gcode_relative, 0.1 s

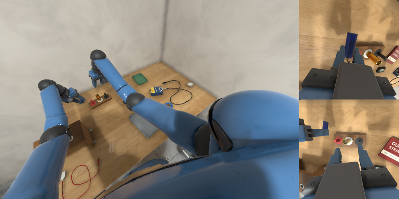R 736 51 962, 25 32 -91, 43 -88 -19, 46. L 750 214 847, 16 -32 -93, 19 -92 35, 24. Base. Camera 98 -34 1438, 56 -28 -78, -45 -89 0

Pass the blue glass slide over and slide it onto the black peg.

T1 G91 G1 X1.3 Y0.8 Z5.1 A0.9 B0.3 C0.0 S45.7
T2 G91 G1 X-0.5 Y-10.6 Z4.1 A-2.6 B-2.7 C-5.3 S0.0
